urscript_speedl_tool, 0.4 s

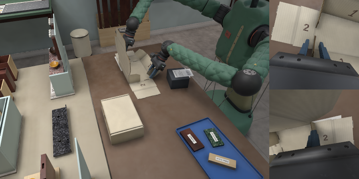R -93 762 1283, -32 92 -23, -33 12 94, 0. L 80 804 1079, -52 84 -17, -31 0 95, 34. Base. Camera 845, -2 65 76, 100 2 0

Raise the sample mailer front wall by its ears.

speedl(in_tool([0.000, 0.000, 0.001, 0.00, 0.00, 0.00]), a=5) # right
rq_move(255) # right
speedl(in_tool([0.013, 0.000, 0.053, 0.00, 0.00, 0.00]), a=5) # left
rq_move(176) # left
set_base([0.000, 0.000, 0.000])
